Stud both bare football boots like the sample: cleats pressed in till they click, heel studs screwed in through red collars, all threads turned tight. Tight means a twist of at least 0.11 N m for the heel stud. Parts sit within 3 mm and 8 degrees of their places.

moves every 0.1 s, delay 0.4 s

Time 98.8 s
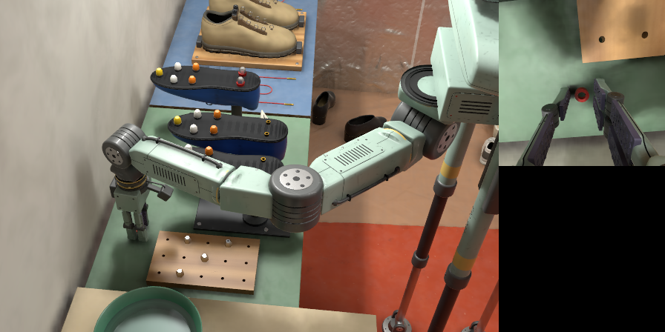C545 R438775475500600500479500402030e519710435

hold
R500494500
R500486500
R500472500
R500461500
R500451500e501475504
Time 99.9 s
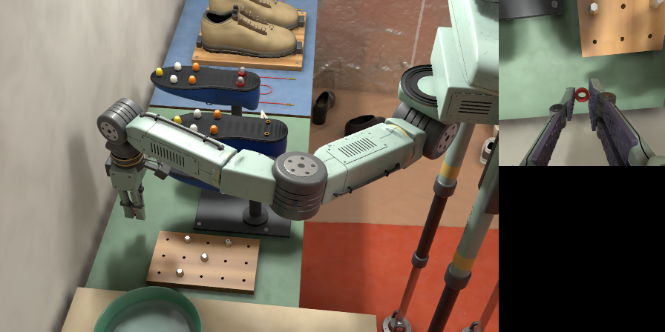C545 R438756475500600500479500402019e519702436

R527460517
R537470523
R543479527
R545485528e518486489
R547490530e518486490
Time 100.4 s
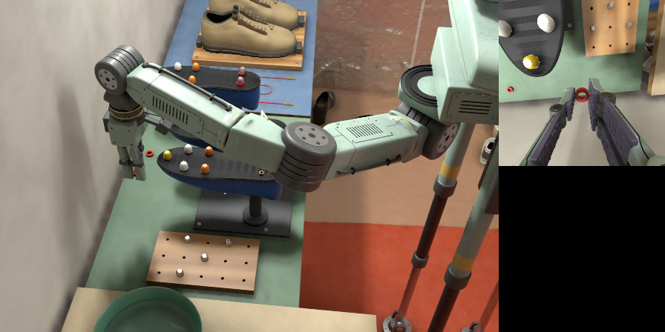C545 R442729478499600500479500402019e521688439

R548493530e515489492
R548496530e513492493
R549498531e511492495
R548500531e509491497
R548501531e502500498
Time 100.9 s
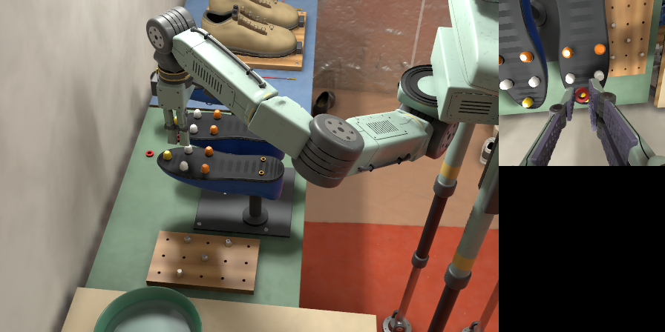C545 R463719491499600500479500402019e530679434

R549501531e495507500
R547501530
R542504527
R538508525e493501506
R525511517e489510504
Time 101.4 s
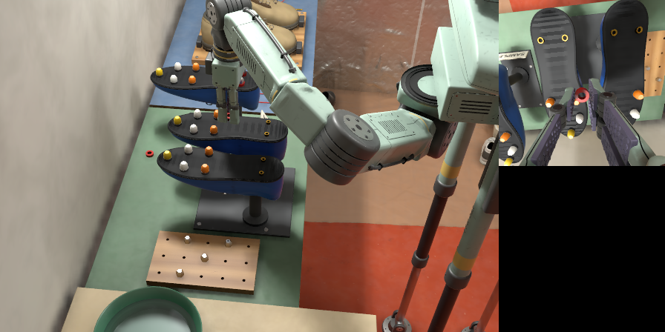C545 R491718508499600500479500402019e536675431

R511511508e489514501
R504508503e493511500
Re497505500
hold
hold
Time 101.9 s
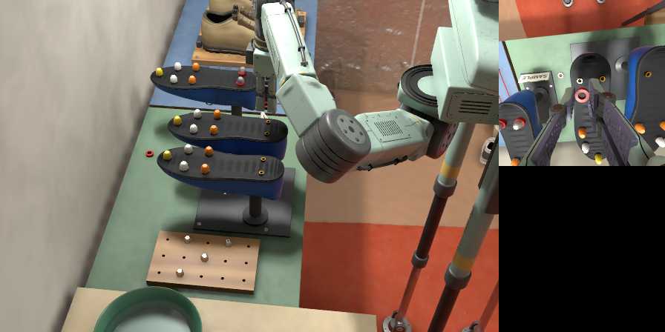C545 R509721519500600500479500402019e532677434

R501509500
R501517500
R501519500
R500514500
R500510500
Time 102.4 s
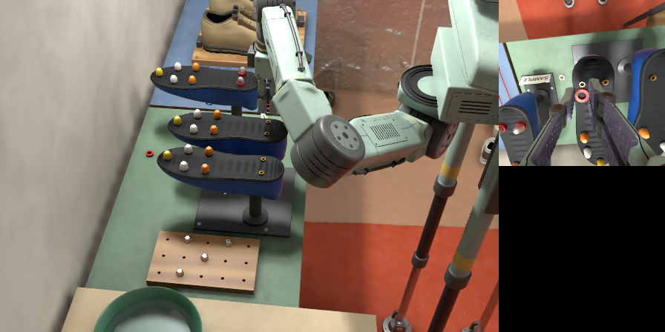C545 R510723520500600500479500402019e530679434

R500507500
R500506500
R500505500
R500504500
R500504500
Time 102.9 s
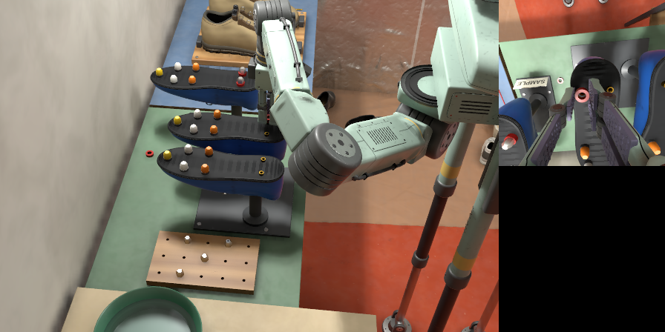C545 R510731520500600500479500402019e529683432

hold
hold
R500502500500500500510
R500502500500500500508
hold
